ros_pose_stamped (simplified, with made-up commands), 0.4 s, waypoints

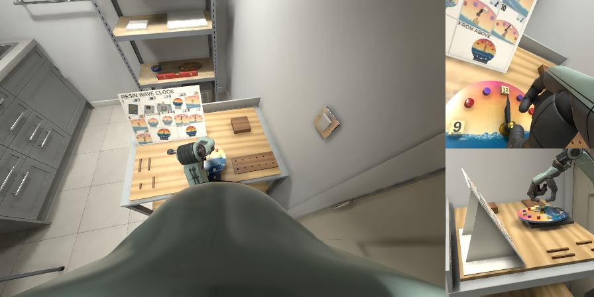R 492 78 105, 1 0 -100, 94 -34 1, 13, tips 22 33 130, 24 77 132, 8 53 81, -13 50 72. Base. Camera 99 -3 788, 53 -2 -85, -4 -100 0
pose: {position: {x: 0.4923, y: 0.0782, z: 0.1055}, orientation: {x: 0.819, y: 0.574, z: 0.005, w: 0.005}}
gripper: {position: 0.0132}
thumb: {thumb_x: 0.0222, thumb_y: 0.0327, thumb_z: 0.1295}
index: {index_x: 0.0237, index_y: 0.0772, index_z: 0.1315}
middle: {middle_x: 0.0078, middle_y: 0.0527, middle_z: 0.0808}
ring: {ring_x: -0.0134, ring_y: 0.0503, ring_z: 0.0718}
base: {forward: 0.0000, left: 0.0000, turn_left: 0.000}

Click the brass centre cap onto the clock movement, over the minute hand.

pose: {position: {x: 0.4915, y: 0.0776, z: 0.1653}, orientation: {x: 0.817, y: 0.572, z: 0.040, w: 0.057}}
gripper: {position: 0.0288}
thumb: {thumb_x: 0.0224, thumb_y: 0.0229, thumb_z: 0.1285}
index: {index_x: 0.0215, index_y: 0.0883, index_z: 0.1303}
middle: {middle_x: 0.0078, middle_y: 0.0528, middle_z: 0.0893}
ring: {ring_x: -0.0134, ring_y: 0.0491, ring_z: 0.0791}
